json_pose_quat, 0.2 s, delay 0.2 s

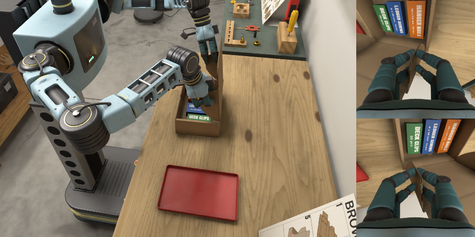R 531 -102 1026, 30 32 -90, -7 95 32, 0, tips 19 -6 130, 19 7 131, -19 7 131, -19 -6 130. L 524 124 1027, 31 -31 -90, 2 95 -32, 0, tips 18 7 130, 19 -6 131, -19 -8 131, -19 5 130. Base. Camera 575 -799 1675, -14 67 -73, 98 18 -2
{"right": {"position": [0.531, -0.102, 1.026], "rotation": [0.154, -0.010, 0.974, 0.165], "gripper": 0.000, "thumb": [0.019, -0.006, 0.130], "index": [0.019, 0.007, 0.131], "middle": [-0.019, 0.007, 0.131], "ring": [-0.019, -0.006, 0.130]}, "left": {"position": [0.524, 0.124, 1.027], "rotation": [0.157, -0.017, 0.974, -0.162], "gripper": 0.000, "thumb": [0.018, 0.007, 0.130], "index": [0.019, -0.006, 0.131], "middle": [-0.019, -0.008, 0.131], "ring": [-0.019, 0.005, 0.130]}, "base": [0.000, 0.000, 0.000]}

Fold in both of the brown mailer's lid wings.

{"right": {"position": [0.498, -0.102, 1.000], "rotation": [0.263, -0.033, 0.941, 0.210], "thumb": [0.019, 0.007, 0.124], "index": [0.019, -0.014, 0.118], "middle": [-0.019, -0.016, 0.117], "ring": [-0.019, 0.011, 0.120]}, "left": {"position": [0.493, 0.123, 1.000], "rotation": [0.265, 0.007, 0.943, -0.202], "thumb": [0.019, -0.005, 0.124], "index": [0.019, 0.016, 0.118], "middle": [-0.019, 0.014, 0.119], "ring": [-0.019, -0.014, 0.120]}}
